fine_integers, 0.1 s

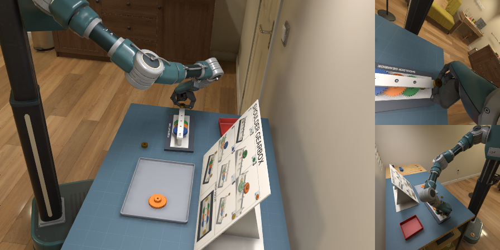R 502 -146 62, 1 1 -100, -70 71 0, 9, tips 18 30 106, 18 63 107, 7 45 62, -10 43 56, -22 41 51. Base. Camera 85 -1275 801, 30 77 -57, 94 -32 7
50188,-14607,6191,-11820,28994,67,921,1816,2999,10604,1849,6309,10728,658,4531,6246,-980,4324,5556,-2175,4150,5091,0,0,0

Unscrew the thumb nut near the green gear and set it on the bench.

50188,-14613,6222,-12944,28637,-58,0,1768,3628,10307,1975,5409,10336,660,4503,6309,-992,4352,5535,-2138,4149,5092,1,5,-1
